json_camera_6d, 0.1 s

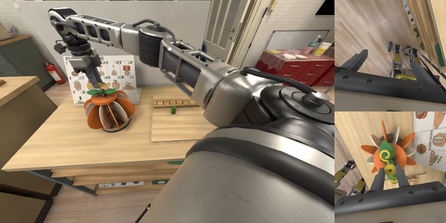R -301 -122 482, 0 70 71, -7 -71 70, 29. L -345 217 68, 0 71 71, 67 -53 52, 110. Base. Head -48 45. Camera 504, 0 -71 -71
{"right": {"position": [-0.301, -0.122, 0.482], "rotation": [-0.997, 0.051, -0.053, -0.074, -0.708, 0.702], "gripper": 0.029}, "left": {"position": [-0.345, 0.217, 0.068], "rotation": [-0.742, -0.475, 0.474, 0.671, -0.525, 0.524], "gripper": 0.110}, "base": [0.000, 0.000, 0.000], "head": [-0.836, 0.787]}

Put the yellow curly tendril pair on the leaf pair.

{"right": {"position": [-0.301, -0.118, 0.485], "rotation": [-0.997, 0.052, -0.053, -0.074, -0.708, 0.702], "gripper": 0.000}, "left": {"position": [-0.345, 0.217, 0.068], "rotation": [-0.742, -0.475, 0.474, 0.671, -0.525, 0.524], "gripper": 0.110}, "base": [0.000, 0.000, 0.000], "head": [-0.835, 0.786]}
